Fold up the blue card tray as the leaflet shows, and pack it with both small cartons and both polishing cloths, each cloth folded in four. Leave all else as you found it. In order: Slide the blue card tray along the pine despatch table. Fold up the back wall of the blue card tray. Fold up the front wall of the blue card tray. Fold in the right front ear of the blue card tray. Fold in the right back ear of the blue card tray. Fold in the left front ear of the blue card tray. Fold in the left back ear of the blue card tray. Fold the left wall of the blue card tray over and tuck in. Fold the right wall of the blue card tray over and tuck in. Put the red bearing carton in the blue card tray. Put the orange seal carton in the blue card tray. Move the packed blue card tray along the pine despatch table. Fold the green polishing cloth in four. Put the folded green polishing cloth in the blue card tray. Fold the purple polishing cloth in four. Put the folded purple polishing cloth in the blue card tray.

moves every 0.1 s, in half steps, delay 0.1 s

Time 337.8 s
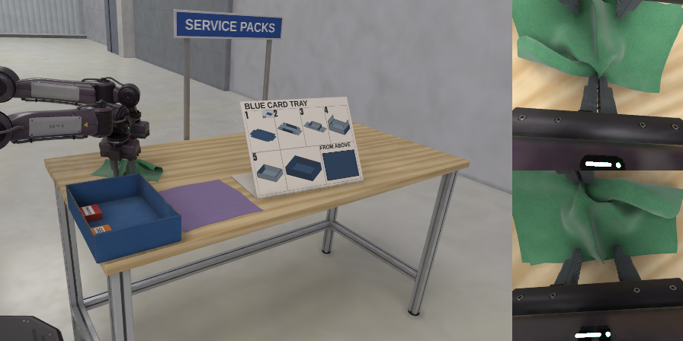C522 R401633551502597524600500491048e353570462 L401627574500600500400500509002e314565549

hold
R498500499501500498496
hold
hold
R498500499499500502490
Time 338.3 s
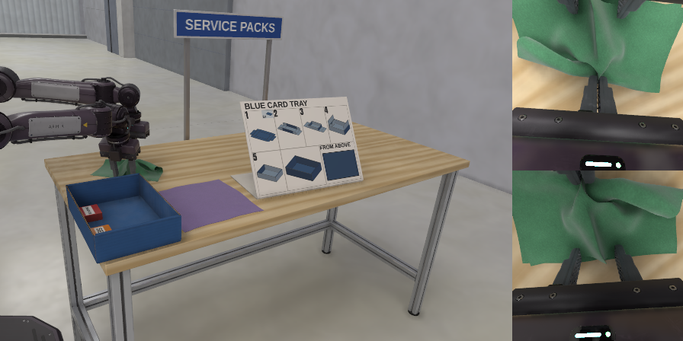C522 R401633551502597525600500491045e353570461 L401627574500600500400500509002e314565549

hold
R498500499500500500510
hold
hold
hold
hold
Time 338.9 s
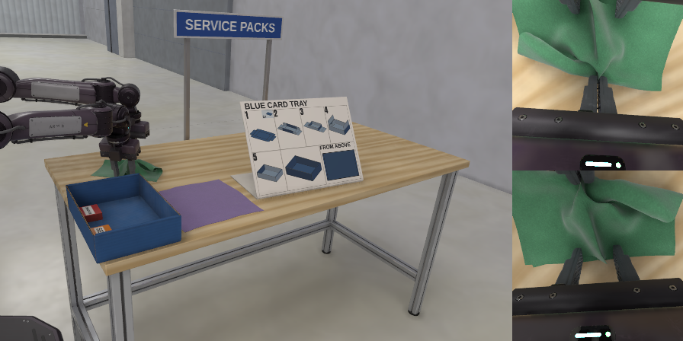C522 R401633551502597524600500491046e353570462 L401627574500600500400500509002e314565549

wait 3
R498502499
R498502499500500500493
hold
hold
R498504499500500500504
hold
R500502497500500500503
R500502497500500500495
